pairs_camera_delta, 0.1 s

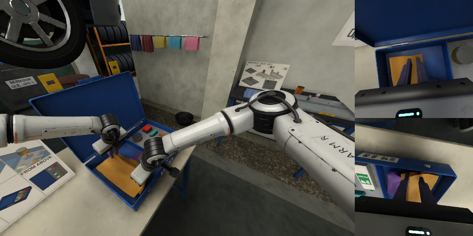R -142 253 513, -32 63 71, -51 51 -69, 31. L -326 185 605, -32 63 71, 52 -51 69, 15. Base. Camera 559, 0 -80 -59

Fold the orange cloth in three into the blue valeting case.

R: position x=+0 y=+0 z=+0 grip=+1 | L: position x=+0 y=+0 z=+0 grip=+20 | base forward=+0 left=+0 turn_left=+0.0
